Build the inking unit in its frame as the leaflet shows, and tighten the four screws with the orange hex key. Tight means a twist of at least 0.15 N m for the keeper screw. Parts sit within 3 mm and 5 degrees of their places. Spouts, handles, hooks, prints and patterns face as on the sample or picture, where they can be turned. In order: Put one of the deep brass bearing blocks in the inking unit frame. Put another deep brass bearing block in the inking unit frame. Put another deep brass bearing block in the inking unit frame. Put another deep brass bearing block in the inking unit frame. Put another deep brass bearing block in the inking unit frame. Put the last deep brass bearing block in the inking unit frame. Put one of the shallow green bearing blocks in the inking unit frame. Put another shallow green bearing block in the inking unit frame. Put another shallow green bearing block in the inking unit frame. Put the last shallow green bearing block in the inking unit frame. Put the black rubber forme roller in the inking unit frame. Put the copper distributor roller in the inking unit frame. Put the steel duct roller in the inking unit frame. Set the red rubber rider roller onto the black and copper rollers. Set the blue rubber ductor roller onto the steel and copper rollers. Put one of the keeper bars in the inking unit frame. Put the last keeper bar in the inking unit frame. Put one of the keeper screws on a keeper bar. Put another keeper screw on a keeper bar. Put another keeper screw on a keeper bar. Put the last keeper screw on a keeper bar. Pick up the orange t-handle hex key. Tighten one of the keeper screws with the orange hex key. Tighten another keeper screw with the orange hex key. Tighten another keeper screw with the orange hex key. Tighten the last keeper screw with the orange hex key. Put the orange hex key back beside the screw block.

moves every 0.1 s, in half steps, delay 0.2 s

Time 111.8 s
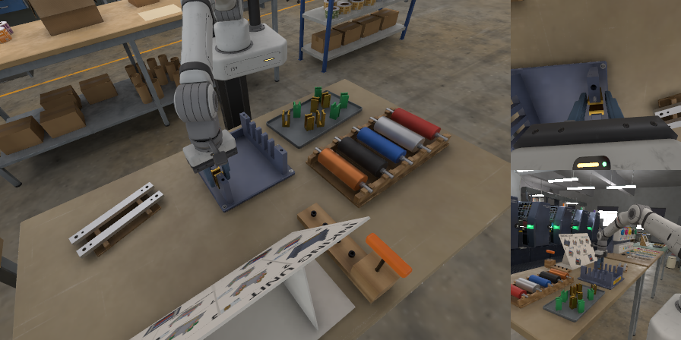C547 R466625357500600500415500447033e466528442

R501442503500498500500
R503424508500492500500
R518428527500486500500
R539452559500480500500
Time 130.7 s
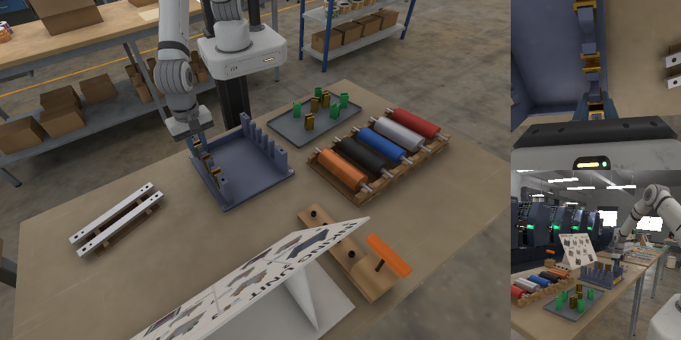C547 R449625384500600500415500447022e456506456

R500500500
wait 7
R500500500500500500511
hold
hold
hold
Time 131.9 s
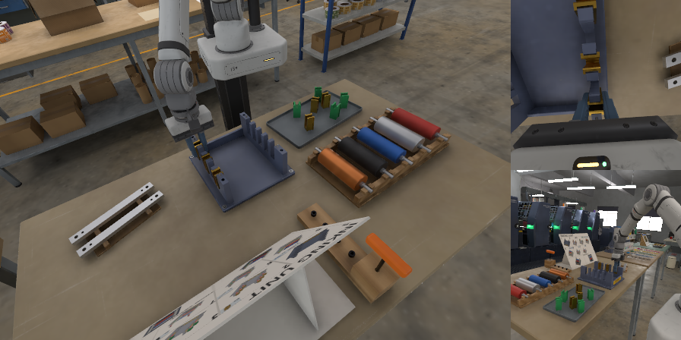C547 R449625384500600500415500447022e456506456

hold
hold
R500494500
R500478500
R501458498
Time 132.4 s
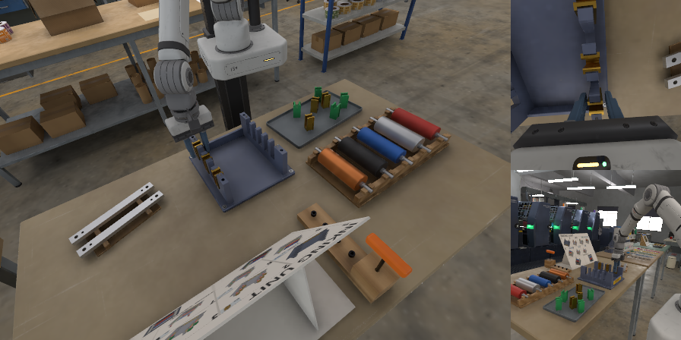C547 R449625384500600500415500447033e456506456

R504436502
R512426506500502500500
R544440520500506500500
R574464531500508500500
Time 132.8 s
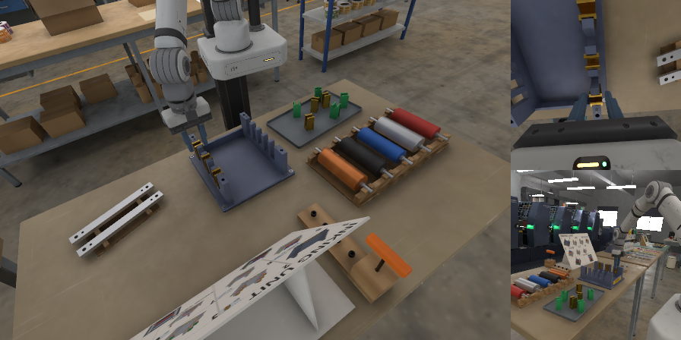C547 R449614384500600500415500447033e458500461

R591484538500508500500
R596494541500508500500
R595498542500508500500
R597500543501508498500
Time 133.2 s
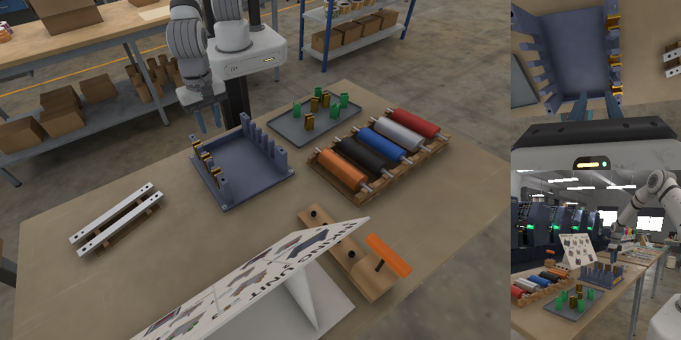C547 R465607391500600499412499452033e467493468

R598502542501508498500
R596500541500508500500
R598500542500508500500
R598500542501508498500
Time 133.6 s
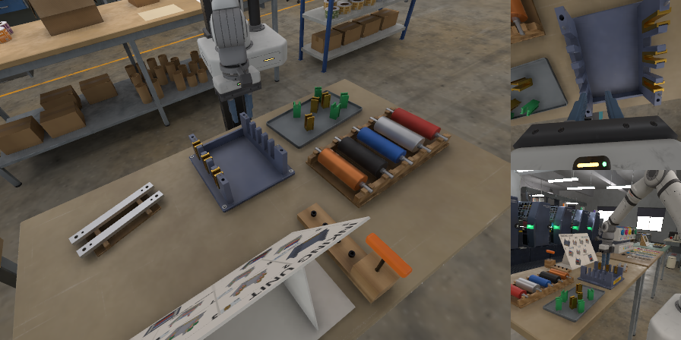C547 R487607400500600500409500458033e476489473

R595498542501508498500
R596498541500508500500
R598500542500508500500
R596506541501508498500
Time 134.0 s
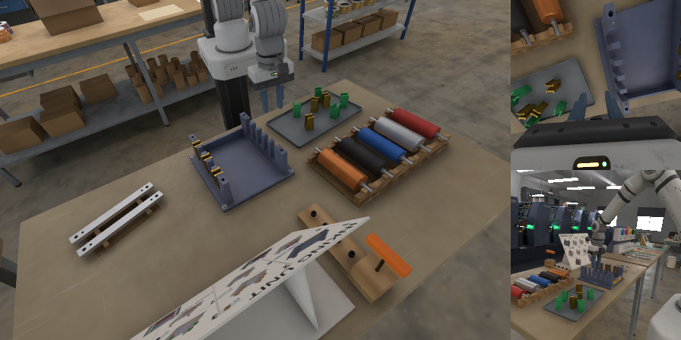C547 R508607410500600500407500464033e486488478

R586522538501508498500
R571538532500508500500
R543552518500508500500
R517554506
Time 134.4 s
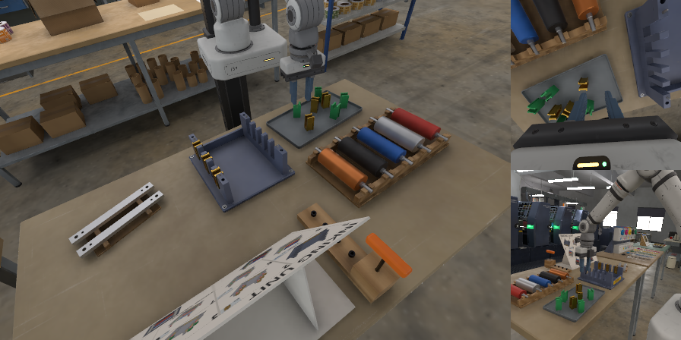C547 R528610418500600500405500469033e496490479

R504540502501502498500
R502522501
R500508500
R498504499
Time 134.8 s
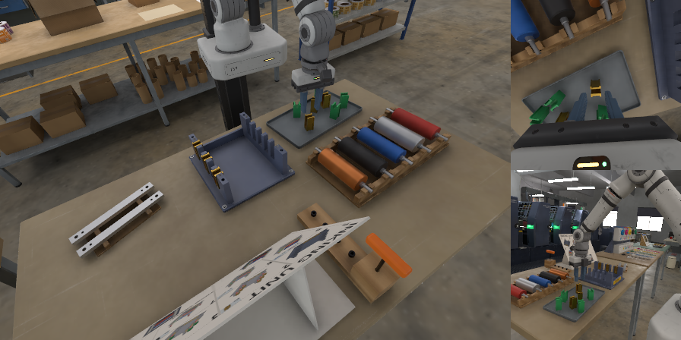C547 R532620420500600500404500473033e499494476

R498502499500502500500
hold
hold
R499516502
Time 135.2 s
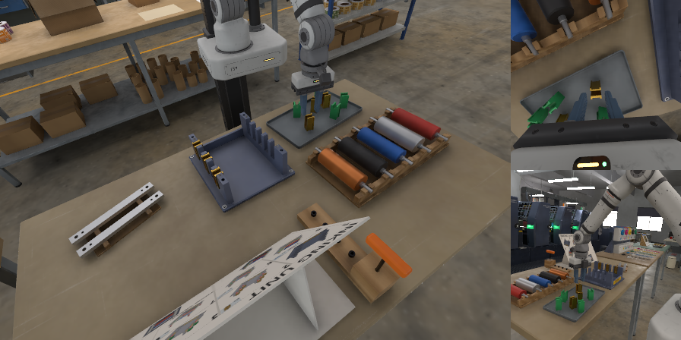C547 R532621420500600500404500473033e500495475

R499532502
R500544500
R500548500
R500540500
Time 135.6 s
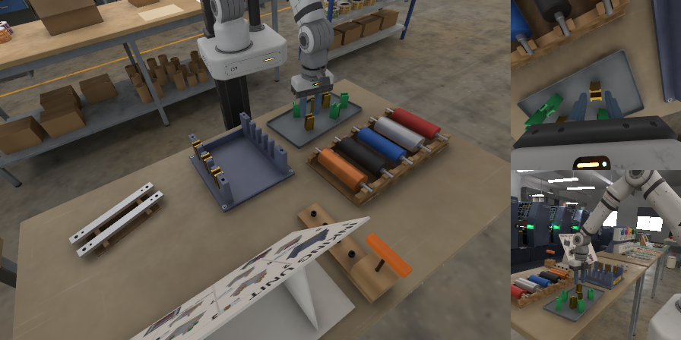C547 R532626420500600500404500473033e501498473

R500528500
R500512500
hold
hold
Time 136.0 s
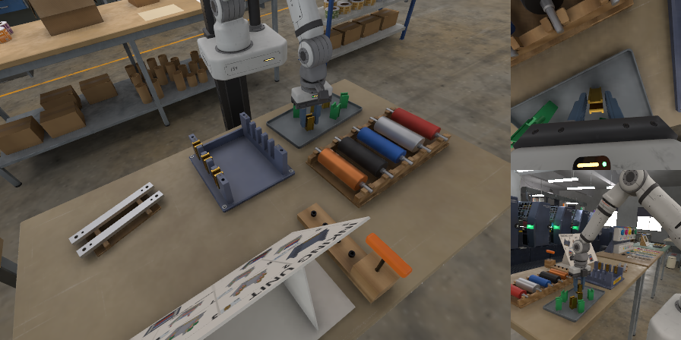C547 R532634420500600500404500473033e503501470

R500500500500502500467
hold
hold
hold
hold
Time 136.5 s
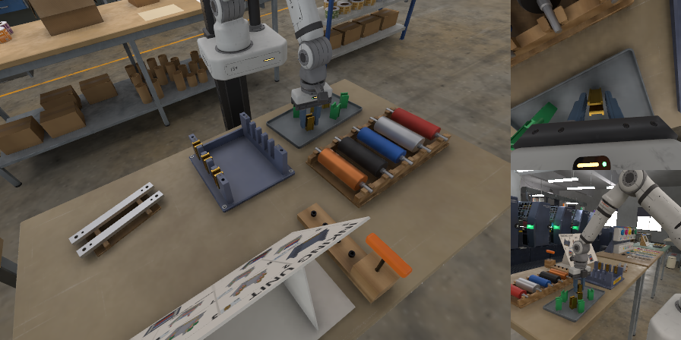C547 R532634420500600500403500474027e503501469

hold
R499488502
R499470502
R500450500
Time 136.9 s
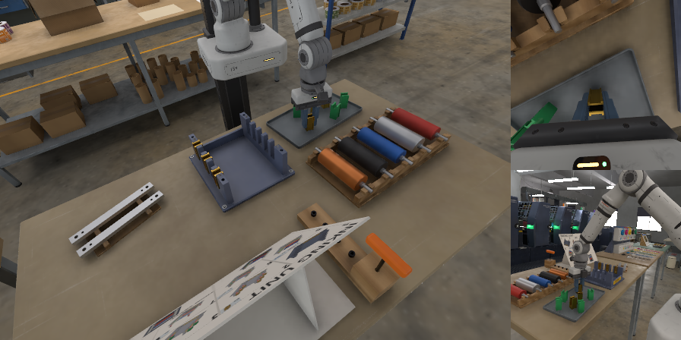C547 R532634420500600500403500474022e503501470

R500434500
R498424499500496500500
R494414495500492500500
R484414478500488500500
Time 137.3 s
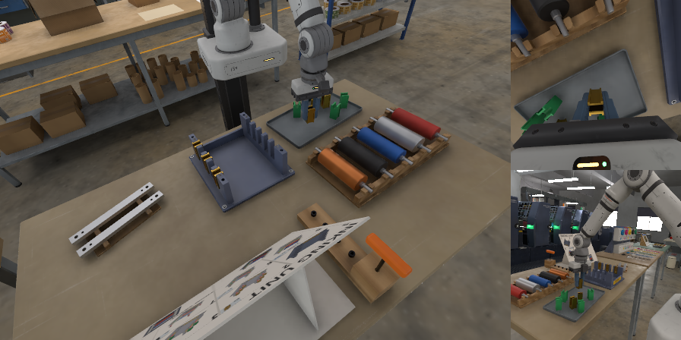C547 R532622420500600500403500474022e499494476

R470422458500488500500
R457440439500486500500
R446462427500486500500
R442480420500486500500
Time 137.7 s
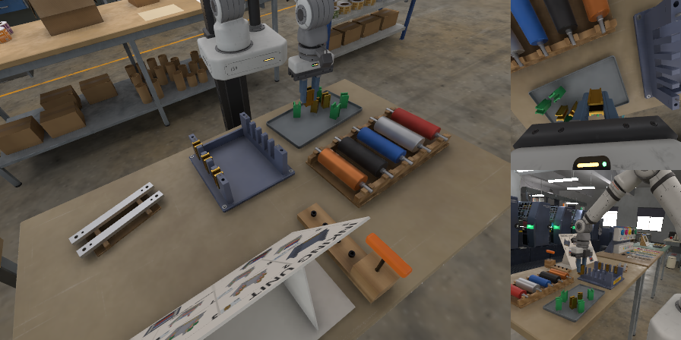C547 R527604413500600500406500466022e492489479

R441492418500486500500
R441498418500486500500
R440502420499486502500
R446504429499488502500
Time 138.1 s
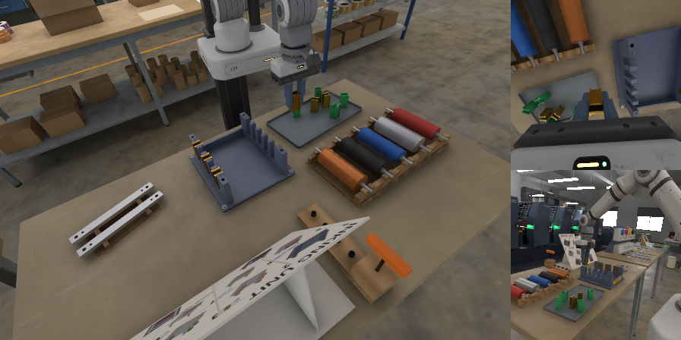C547 R515601396500600500410501455022e487495470

R457506444498490499500
R471506460498494499500
R484506478
R494506490499498502500
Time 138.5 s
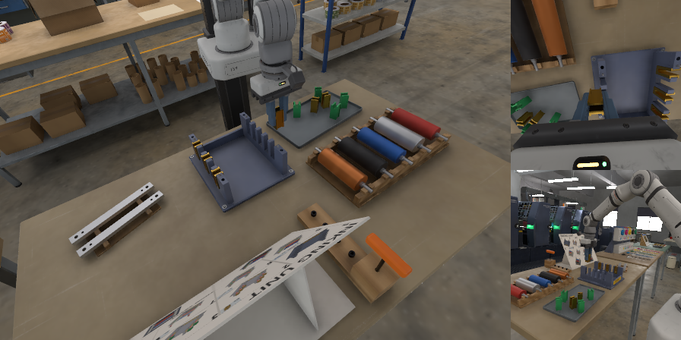C547 R504602382500600500415500448022e483501462

R497504496
hold
hold
hold
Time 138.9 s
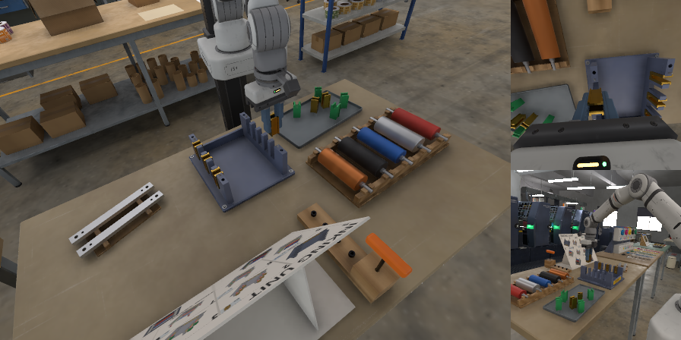C547 R502603379500600500415500447022e483502461

R503516499
R503532499
R503534499
R500526500
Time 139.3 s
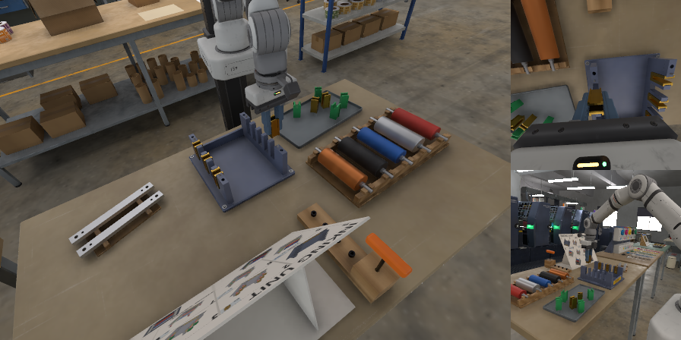C547 R503607379500600500415500447022e483504459

R500520500
R500518500
R500518500
R499520502
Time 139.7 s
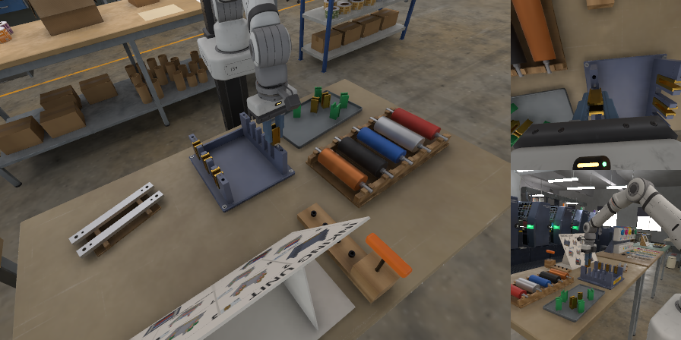C547 R503612379500600500415500447022e484506458

R500536500
R501540498
R500540500
R500534500
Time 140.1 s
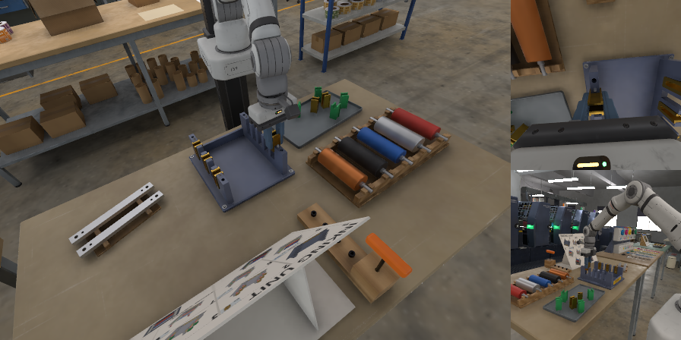C547 R503619379500600500415500447022e484509455

R500524500
R500514500
R500506500
hold
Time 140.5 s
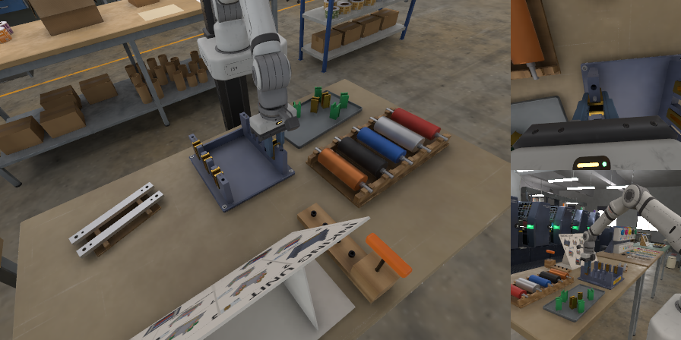C547 R503625379500600500415500447022e485512453

hold
R500502500500500500511
hold
hold
R500498500
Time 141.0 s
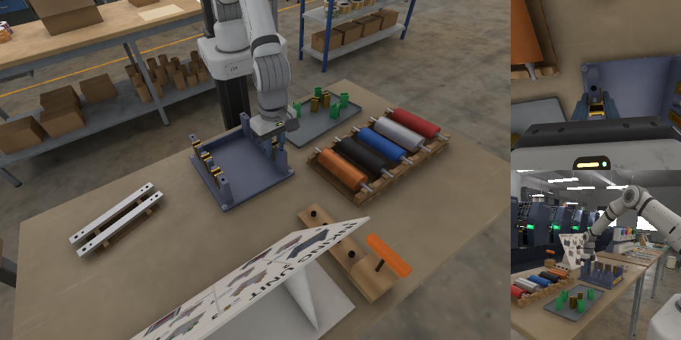C547 R503625379500600500415500447033e485512453

R500488500
R500470500
R501448503500502500500
R500430504500506500500
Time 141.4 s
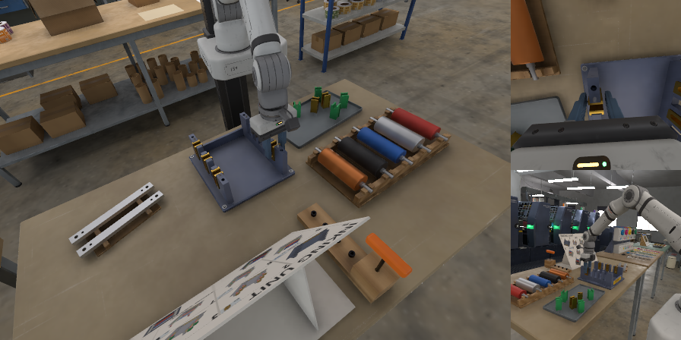C547 R503622379500600500415500447033e485511454

R510432521500514500500
R527448548500524500500
R541468573500528500500
R548484586500530500500
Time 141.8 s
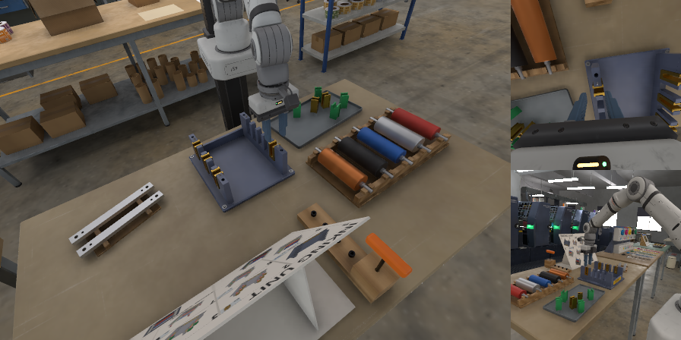C547 R506609384500600500410500456033e485502462

R551496589500532500500
R551500589501532498500
R551500589501530498500
R551500589502530501500
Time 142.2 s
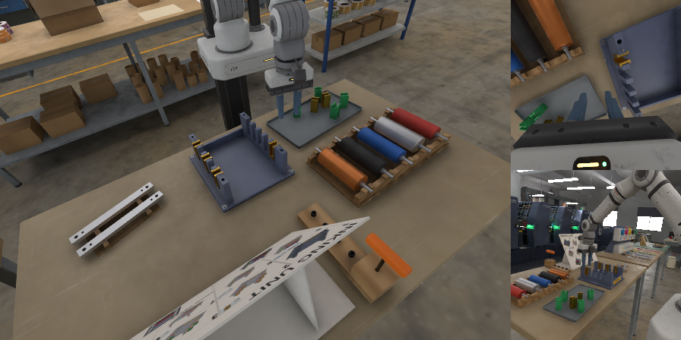C547 R517607403500600499402500479033e489492473

R551500589502530501500
R552500587500530500500
R551500589500530500500
R551500589501532498500
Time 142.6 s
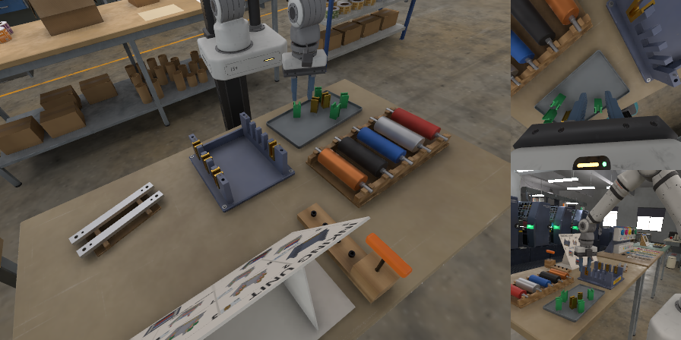C547 R528607422500600499400500502033e494486484

R547512583501532498500
R539534572500530500500
R529548549500526500500
R515554523501522498500
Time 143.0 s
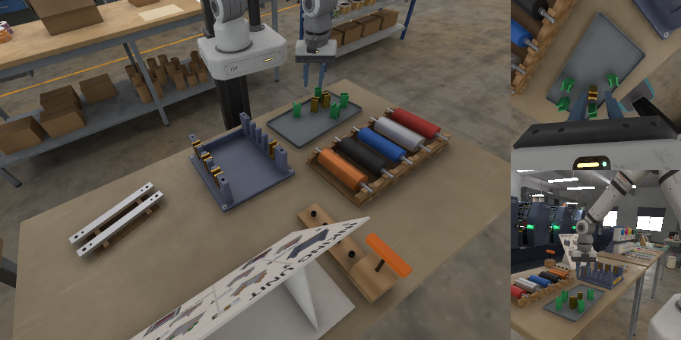C547 R538610441500600499403500525033e499484491

R504546509503514499500
R502528501500508500500
R500514500500504500500
R500506500500502500500
